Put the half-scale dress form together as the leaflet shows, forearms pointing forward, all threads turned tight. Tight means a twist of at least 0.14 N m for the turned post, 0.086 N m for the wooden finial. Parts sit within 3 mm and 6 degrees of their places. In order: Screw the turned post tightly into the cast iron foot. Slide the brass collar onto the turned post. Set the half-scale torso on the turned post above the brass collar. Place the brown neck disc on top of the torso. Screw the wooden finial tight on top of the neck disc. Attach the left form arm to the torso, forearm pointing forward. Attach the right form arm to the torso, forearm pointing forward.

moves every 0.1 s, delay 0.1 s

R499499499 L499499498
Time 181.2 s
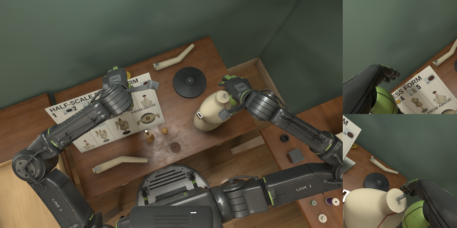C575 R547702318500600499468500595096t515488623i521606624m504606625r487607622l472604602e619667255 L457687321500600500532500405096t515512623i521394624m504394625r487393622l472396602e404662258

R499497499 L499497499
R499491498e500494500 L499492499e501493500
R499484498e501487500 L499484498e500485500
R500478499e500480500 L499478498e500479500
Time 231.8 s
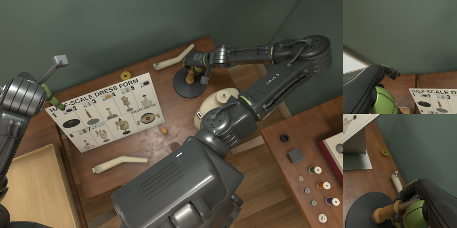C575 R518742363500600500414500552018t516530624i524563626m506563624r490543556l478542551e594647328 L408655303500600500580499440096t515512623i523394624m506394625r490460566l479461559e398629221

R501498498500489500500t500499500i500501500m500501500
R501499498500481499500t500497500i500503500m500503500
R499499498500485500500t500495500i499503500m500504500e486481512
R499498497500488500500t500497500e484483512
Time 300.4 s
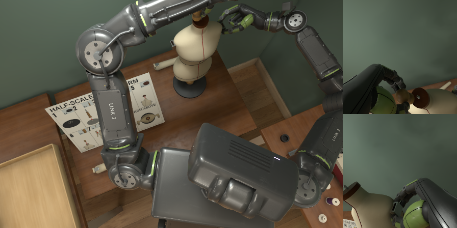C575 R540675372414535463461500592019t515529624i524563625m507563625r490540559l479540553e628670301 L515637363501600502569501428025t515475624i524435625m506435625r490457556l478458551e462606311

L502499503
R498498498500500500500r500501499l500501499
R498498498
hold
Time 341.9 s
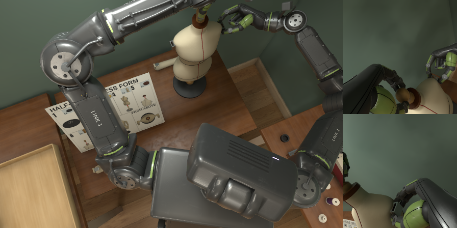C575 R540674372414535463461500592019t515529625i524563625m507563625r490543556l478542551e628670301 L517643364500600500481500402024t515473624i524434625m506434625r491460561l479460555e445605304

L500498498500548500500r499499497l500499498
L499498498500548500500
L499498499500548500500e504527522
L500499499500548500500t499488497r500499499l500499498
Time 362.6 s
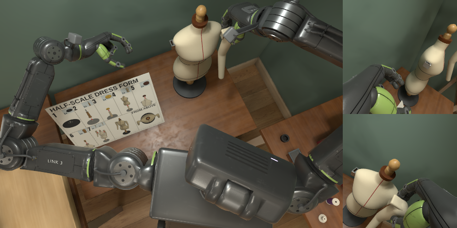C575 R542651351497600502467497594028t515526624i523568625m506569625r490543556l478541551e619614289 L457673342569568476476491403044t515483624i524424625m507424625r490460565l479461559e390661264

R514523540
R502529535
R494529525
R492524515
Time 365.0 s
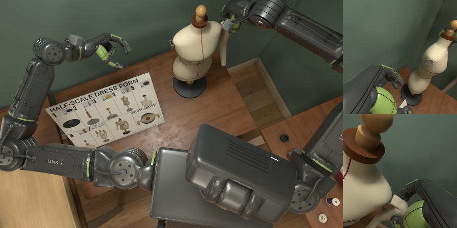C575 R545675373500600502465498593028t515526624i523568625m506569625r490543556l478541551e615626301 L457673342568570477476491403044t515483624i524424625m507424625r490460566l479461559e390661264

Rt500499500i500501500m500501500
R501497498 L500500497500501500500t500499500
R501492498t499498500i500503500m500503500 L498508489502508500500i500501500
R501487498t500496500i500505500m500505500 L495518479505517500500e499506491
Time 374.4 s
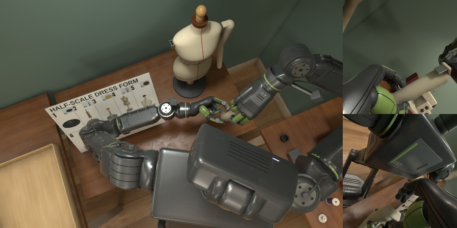C575 R551675297486598512439500421044t515517625i524576626m507576626r490540566l479539560e637649291 L546710302580492441440500420025t515474624i524433625m506435626r490458556l478458551e423719285

hold
hold
R501506499501500500500
R501513499
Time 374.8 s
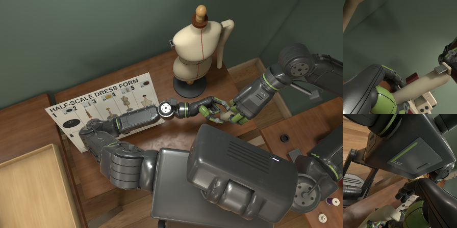C575 R550675297486598512439501421044t515517625i524576626m507576626r490540566l479539560e637649292 L545710302580492441440500420025t515474624i524433625m506435626r490458556l478458551e423719285

R500518500501500501500
R499520501t500506500i500494500m500495500e503509498
R499519501e501506499
R498514500t500505500i500494500m500495500
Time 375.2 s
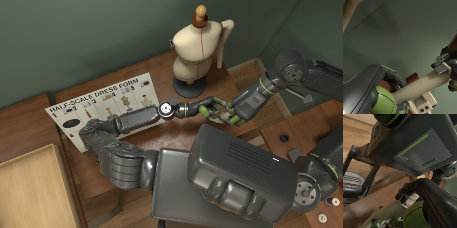C575 R550684298485598513439501421039t515520625i524573626m507574626r490540566l479539560e638652291 L545710302580492441440500420025t515474624i524433625m506435626r490458556l478458551e423719285

R498507500t500505500i500494500m500494500
Rt500505500i500494500m500495500
Rt500501500i500496500m500494500
Rt500504499m500499499
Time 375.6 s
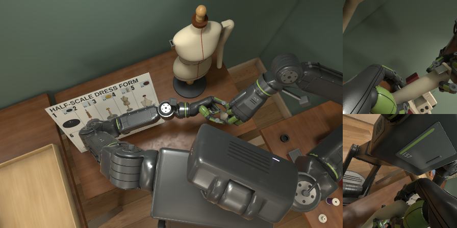C575 R550687298485598513439501421030t515523625i524567626m507568626r490540566l479539560e638654291 L545710302580492441440500420025t515474624i524433625m506435626r490458556l478458551e423719285

Rt501509498i499496499m500498499r500500498l500501498
Rt501515496i499495498m500496498r500500497l500500497
Ri499494498r500500497
Ri499493498m499494498r500500497l501500497
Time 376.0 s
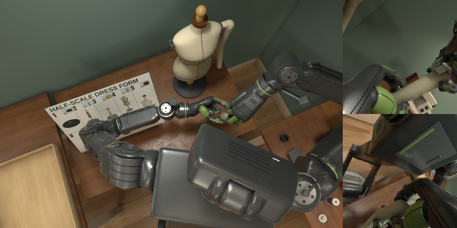C575 R550687298485598513439501421028t515525624i524568626m507568625r490540564l479539557e638654291 L545710302580492441440500420025t515474624i524433625m506435626r490458556l478458551e423719285

Rt501511497r500500497
Rr500500497l501501498
Rr500500497l500500498 Lt501492498i499504499m500505498r500499500
L499500499t500497500i500501500m500502500r500499500
Rm500495498r500501497l500500498 Lt500501500i500499500m500499500r500501500
L499499499t500503500i500497500m500497500r500501500
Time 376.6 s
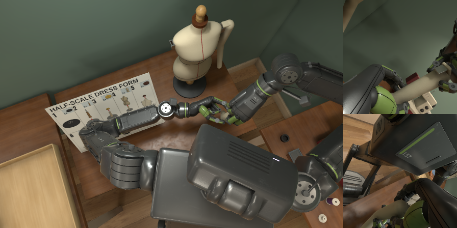C575 R550687298485598513439501421028t515525624i524567626m506567625r491540559l479539554e638654291 L545710302580492441440500420026t515475624i523433625m506435626r490457556l478458551e423719285

L498499500t500500499i500500499m500500499
Rr499501499l500501499 L494500503t500501500i500498500m500499500
L488501507501499500500t500507500i500493500m500491500r500500502l500501501
L479501511504496499500m500490500r500500504
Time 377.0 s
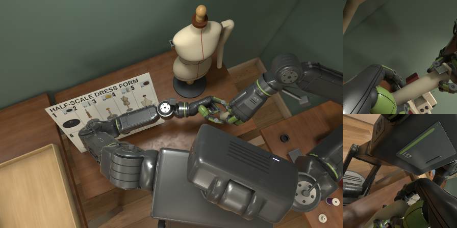C575 R550687298485598513439501421028t515525624i524567626m506567625r490541557l479540552e638654291 L544710303580492440440500420029t515476624i524431625m506433626r490458556l478458551e422718284

R498498500500501500500t501512498r500501499l500501499 L470500513509493498500t500505500r500501503l501502505
R490494506499508500500 L462499510516488497500m500498499r500501506l501501504
R480490513498518500500 L457499506521484496500
R471486519497526501500 L455498501524481495500r500501504l500500502e493505432
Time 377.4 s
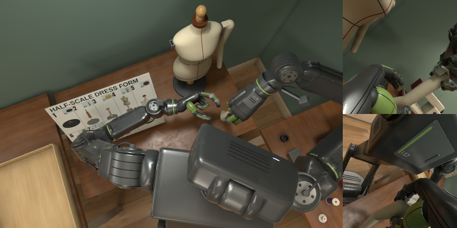C575 R548686300485598513435500424028t515525624i524567626m506567625r490542556l478541551e637653292 L532711308586498449449513415044t515483624i523424625m506423625r490459561l479461555e416718271

R465482524497531501500 L455497497526480494500r500500502e503506427
R461480528497536501500 L456497493526480495500r500500502l500500502e518508423
R458479532497539502500 L457497491525480495500l500500502e533510423
R457479533497540502500e470459510 L463498491522483496500e535507440
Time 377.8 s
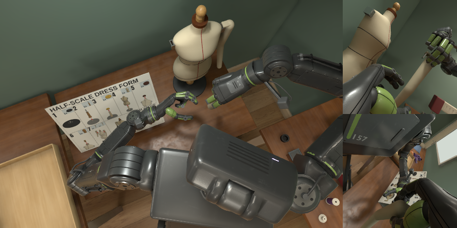C575 R534679310491599513408497461028t515525624i524567626m506567625r490542556l478541551e630645297 L513710308597506476476549416044t515483624i523424625m506424625r490460565l478461557e417721240

R456479534496541502500e463453508 L472499492517487497500
R456480535496541502500e456451505 L484499495510493497500l501500501
R456481536497541502500e449452502 L494499499504497498500
R457483537497541502500e442456499 L499499500
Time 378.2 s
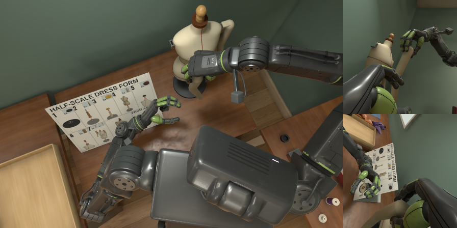C575 R515671325497599510402495521028t515525624i524567626m506567625r490542556l478541551e614626301 L501709306600506497494569428044t515483624i523424625m506424625r490460566l479461559e429722221

R459485537497541502500e436463497
R463490538497540502500e435473497
R470496537497538502500e439487500
R480502532498533501500e452504507
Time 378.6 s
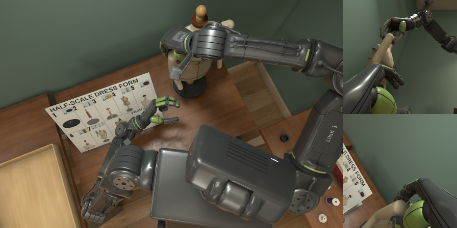C575 R496665341500600505432496573028t515525624i524567626m506567625r490542556l478541551e587610300 L500709306600505498495570429044t515483624i523424625m506424625r490460566l479461559e430722221

R489506525498526501500e467515512
R496506515499515501500e482512509
Re492505504
R502499499501501500500
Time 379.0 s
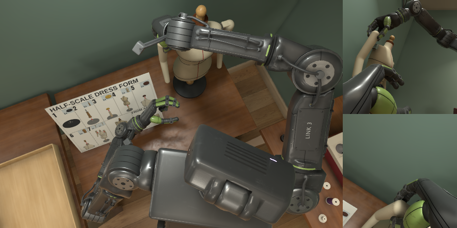C575 R489667352500600502464499593028t515525625i524567626m506567625r490542556l478541551e573614304 L500709306600505497495570429044t515483624i523424625m506424625r490460566l479461559e430722221

hold
hold
hold
hold
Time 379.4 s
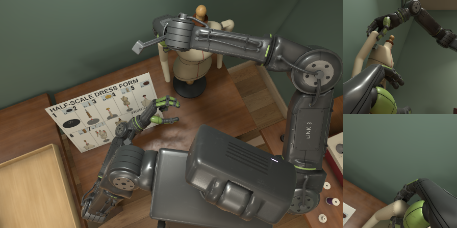C575 R490667352500600502465498594028t515525625i524567626m506567625r490542556l478541551e572614304 L501709306600505497495570429044t515483624i523424625m506424625r490460566l479461559e430722221

R501499499 L502499500
hold
hold
hold
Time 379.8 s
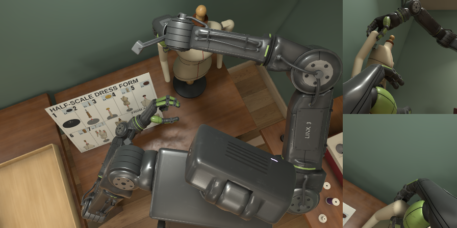C575 R490668352500600502465498594028t515525625i524567626m506567625r490542556l478541551e572614304 L501709306600505497495570429044t515483624i523424625m506424625r490460566l479461559e430722221

R501500499499500500500t500512497m501496499r500501500
R502501500e501507505
R503502501499501500500e502510507
R504503501498501500500e502510507
R503503500e502509506
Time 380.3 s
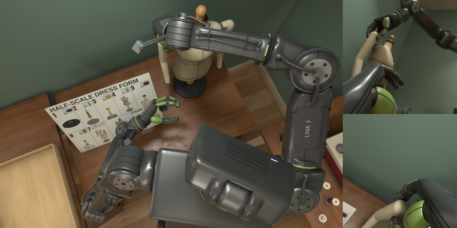C575 R490668352500600501465499594028t514525624i524567626m507568625r490543556l478541551e573616305 L501709306600505498495570429044t515483624i523424625m506424625r490460566l479461559e430723221

R503501500499501500500e501507505
hold
hold
hold
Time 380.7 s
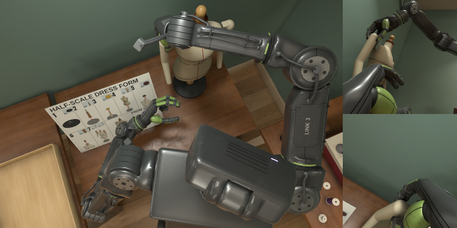C575 R491669353500600499466501594028t514525624i524567626m507568625r490543556l478541551e574619308 L501709307600505497495570429044t515483624i523424625m506424625r490460566l479461559e430722221

hold
hold
Rt502512497m499495498
R502499498
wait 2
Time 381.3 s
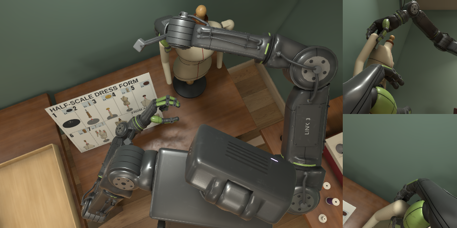C575 R491670353501600499466501594028t514525624i524567626m506568625r490543556l478541551e574619307 L501709307600505497495570429044t515483624i523424625m506424625r490460566l479461559e430722221

R501498499
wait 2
R500500499501500501500e501505503
R500501499501501501500e501507504
R501503499e501507504
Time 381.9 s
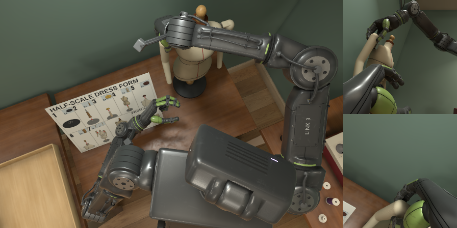C575 R491670353500600500466500594028t514525624i524567626m506568625r490543556l478541551e574620308 L501709306600505497495570429044t515483624i523424625m506424625r490460566l479461559e430722221

R501504499e501508505
R501505499501500500500e501509505
R501506498e501509505
R501507498e501510505
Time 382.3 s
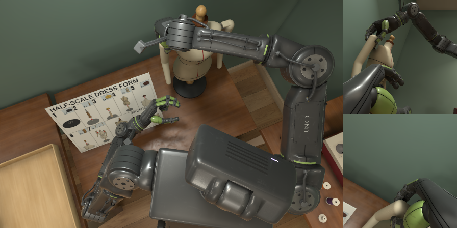C575 R491672353500600500467500594028t514525624i524567626m506568625r490543556l478541551e575623310 L501709307600505497495570429044t515483624i523424625m506424625r490460566l479461559e430722221

R501506499e500508504
R501506499
R501503499
hold
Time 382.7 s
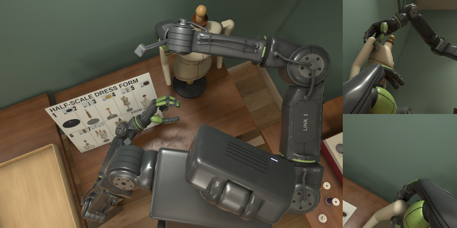C575 R490675353500600501467499594028t514525624i524567626m506568625r490543556l478541551e575627312 L501709307600505497495570429044t515483624i523424625m506424625r490460566l479461559e430722221

hold
Rt502509498i499494498m500496499
R501498498t501503500i500498500m500499500
Rt500499500i500501500m500501500
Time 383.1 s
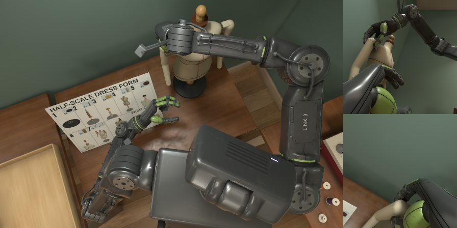C575 R490675353500600501467499594028t515524624i524567625m506568625r490543556l478541551e575627312 L501709306600505497495570429044t515483624i523424625m506424625r490460566l479461559e430722221

R501497499i500501500m500501500
R502491499t500498500i500503500m500503500
R502484498t500496500i500506500m500505500
R502475496t500493500i500508500m500507500r500500503l501498503
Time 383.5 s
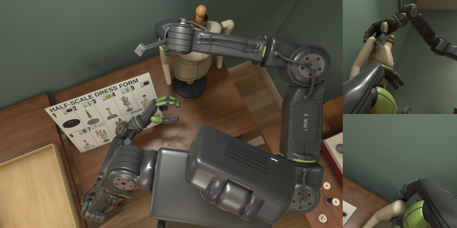C575 R491673353500600501467499594033t515522624i524570626m506570625r490543556l478541551e575626312 L501709307600505497495570429044t515483624i523424625m506424625r490460566l479461559e430722221

R503469492t500496500i500505500m500504500r500499504l500498505
R507469482t500486500i500514500m500514500r500496505l500499504
R511473470t500487500i500513500m500514500r500498505l500500502
R515482458r500500504l500500502e519481487
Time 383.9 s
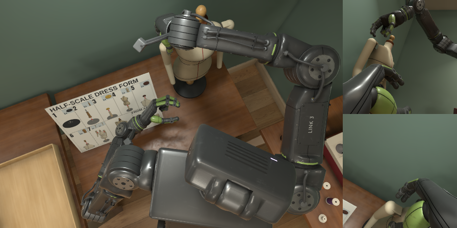C575 R492661347500600501467499594056t514511625i524583626m506582626r490540561l478540555e576621309 L501709307600505497495570429044t515483624i523424625m506424625r490460566l479461559e430722221

R519491451r500501503e522482486
R519500450r500500502l500500502e521487489
R517506454e517491491
R513507463499500500500r500500501l501500502e512494493
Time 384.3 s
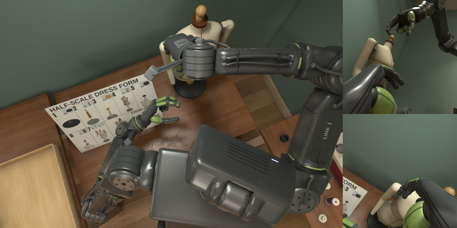C575 R500659327500600501467498594070t514504624i524589626m506589625r490541565l478539557e586614304 L501709306600505497495570429044t515483624i523424625m506424625r490460566l479461559e430722221

R510506473r500500501e508496495
R506503485
R502501495
hold
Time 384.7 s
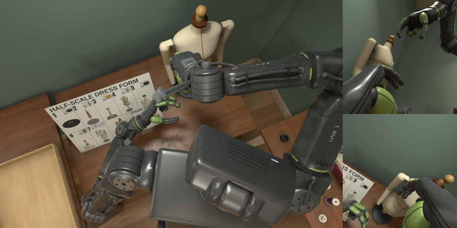C575 R504661318500600501467499594070t514504624i524589626m506589625r490540566l479539559e590612301 L501709306600505497495570429044t515483624i523424625m506424625r490460566l479461559e430722221

hold
hold
hold
hold
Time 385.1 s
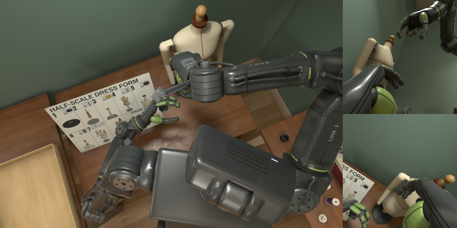C575 R504661318500600500467499594070t514504624i524589626m506589625r490540566l479539559e590612301 L501709306600505497495570429044t515483624i523424625m506424625r490460566l479461559e430722221

hold
hold
hold
hold
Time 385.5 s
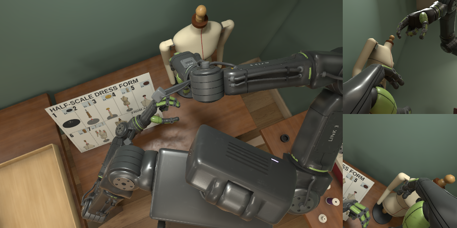C575 R504661318500600500467499594070t514504624i524589626m506589625r490540566l479539559e590612301 L501709306600505497495570429044t515483624i523424625m506424625r490460566l479461559e430722221

hold
hold
hold
hold
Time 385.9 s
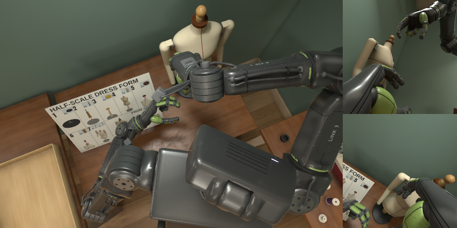C575 R504661318500600500467499594070t514504624i524589626m506589625r490540566l479539559e590612301 L501709306600505497495570429044t515483624i523424625m506424625r490460566l479461559e430722221

done
